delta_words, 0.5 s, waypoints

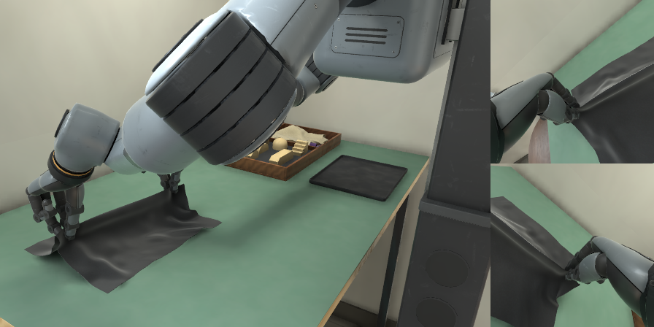R -150 372 861, 2 100 0, -84 2 54, 0, tips 16 41 125, 24 53 126, 6 51 126, -14 43 56. L -297 369 650, 1 100 0, 85 -1 -53, 0, tips 16 -37 124, 24 -52 125, 6 -49 124, -14 -43 56. Base. Camera 1224, 1 34 94, 100 -4 0

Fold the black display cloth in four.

R left 5 up 25 tipaway 0t505534484i499482492m500484491r500500500 L up 25t505467485i499519492m500513492r500500500 B500500500
